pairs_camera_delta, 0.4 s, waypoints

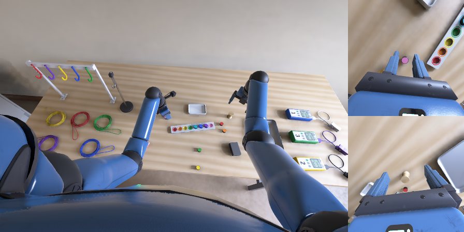R 378 -60 880, -3 48 88, 81 52 -26, 94. L -40 -10 903, 25 40 88, 42 77 -47, 38. Camera 803, 0 -52 -85

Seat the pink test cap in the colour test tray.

R: position x=+0 y=+0 z=+0 | L: position x=-1 y=+6 z=+9 rotation rx=+0.1 ry=-0.4 rz=+0.2
